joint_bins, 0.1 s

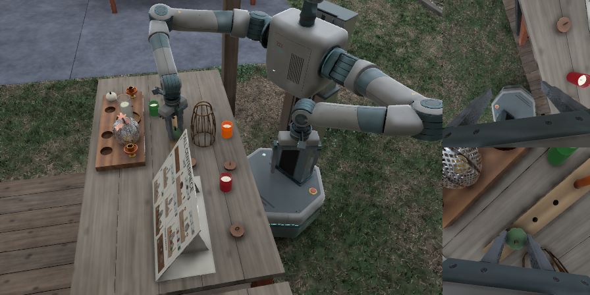R joints 100 40 -115 107 -89 68 -33, 601 -190 48, 0 0 -100, -99 -15 0, 49. L joints 122 60 -122 132 -82 79 -65, 467 342 149, 0 1 -100, 74 -67 -1, 128. Torso joints 685. Base. Camera 1231 776 1065, -49 -52 -70, -74 68 2

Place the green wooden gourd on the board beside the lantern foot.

130 129 129 129 130 130 128 79 128 128 128 128 128 128 128 254 128 128 128 128
